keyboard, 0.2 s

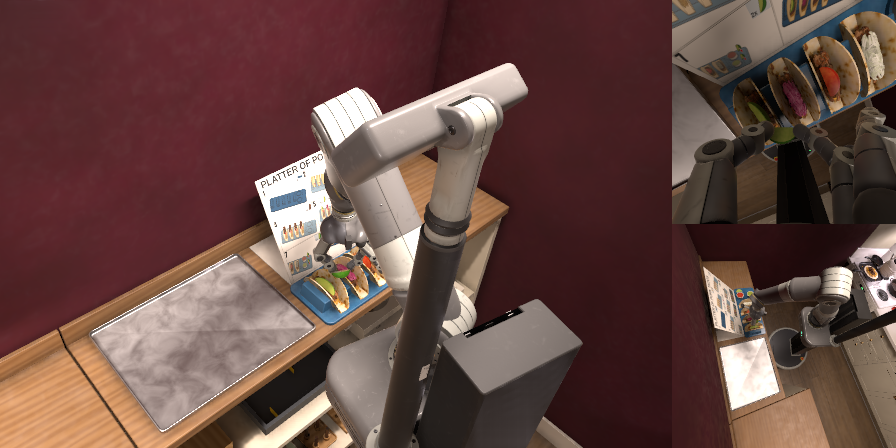R 75 1088 1068, 3 100 5, 98 -4 19, 25, tips 0 -25 176, 30 105 172, 0 22 178, -30 99 175. Base. Camera 2083, 4 67 75, 100 -5 0

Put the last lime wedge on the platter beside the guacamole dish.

> d34 w27 i1 q16 l1 x14
